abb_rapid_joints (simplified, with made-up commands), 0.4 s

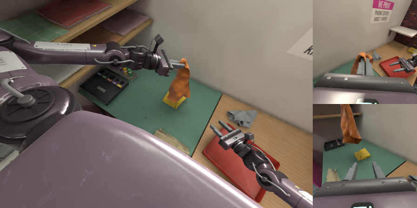R joints 50 56 -105 95 19 16 -124, 484 -82 214, 47 82 -32, 87 -50 0, 45. L joints 80 88 -100 126 -6 -1 -102, 525 196 441, 71 -60 -37, -64 -77 0, 2. Torso joints 938. Base. Head 35 59. Camera 110 39 833, 42 29 -86, 57 -82 0
T_ROB_R: MoveAbsJ [50.5,55.5,-105.4,95.1,18.5,16.0,-124.1], v10, fine, tool0;
T_ROB_R: g_MoveTo 44.7;
T_ROB_L: MoveAbsJ [79.8,88.1,-99.8,126.1,-5.9,-1.0,-102.5], v10, fine, tool0;
T_ROB_L: g_MoveTo 2.0;
Set_torso [938.4];
Set_base [0.0,0.0,0.0];
Set_head [34.8,59.4];

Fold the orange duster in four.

T_ROB_L: g_MoveTo 3.0;
Set_base [0.1,0.0,0.0];
